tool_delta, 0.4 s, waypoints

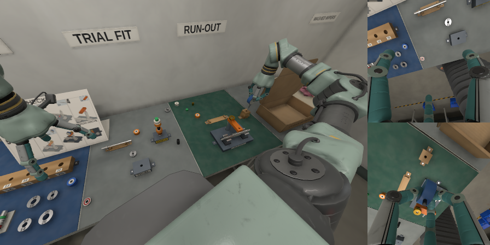R 391 409 561, 0 100 1, 36 1 -93, 14, tips 0 -22 147, 7 9 142, -5 9 142. L -366 321 193, -1 100 0, 83 1 55, 142, tips 0 82 147, 71 -41 147, -71 -41 147. Base. Camera 612, 0 73 68, 100 0 0

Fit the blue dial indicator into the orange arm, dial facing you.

R395576462500499500486t500531482i495477490m502478492 L500499500500500500500 B500500500
